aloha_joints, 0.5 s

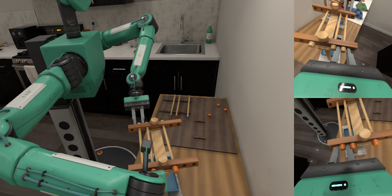R joints 100 96 -107 82 133 -98 71, 386 -614 1031, -7 71 -70, 100 9 -1, 23. L joints 108 -17 -117 101 19 -20 -82, 366 -360 1033, 7 -84 -54, -100 -8 0, 23. Torso joints 680. Base. Camera 427 -956 1504, -3 86 -51, 100 -2 -8
[1.884, -0.291, -2.034, 1.756, 0.324, -0.344, -1.432, 0.21, 1.744, 1.682, -1.875, 1.434, 2.315, -1.710, 1.242, 0.21, 0.680, 0.000, 0.000, 0.000]

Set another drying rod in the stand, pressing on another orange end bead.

[1.894, -0.232, -2.032, 1.821, 0.307, -0.353, -1.432, 0.21, 1.758, 1.678, -1.834, 1.403, 2.309, -1.768, 1.260, 0.21, 0.680, 0.000, 0.000, 0.000]
